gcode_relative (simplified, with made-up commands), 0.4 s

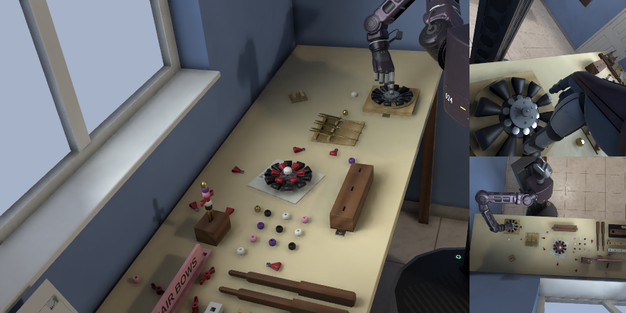R 92 -417 68, 0 0 -100, 22 98 0, 57, tips 13 -8 104, 13 87 105, 6 37 62, -8 34 55, -18 33 50. Base. Camera 946 1152 1021, -16 -82 -55, -95 28 -13

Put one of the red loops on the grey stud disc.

G91 G1 X76.4 Y24.5 Z12.1 A0.0 B-0.1 C0.4 S26.7
M100 (thumb) 0.1 8.3 0.4
M100 (index) 0.1 -13.4 0.2
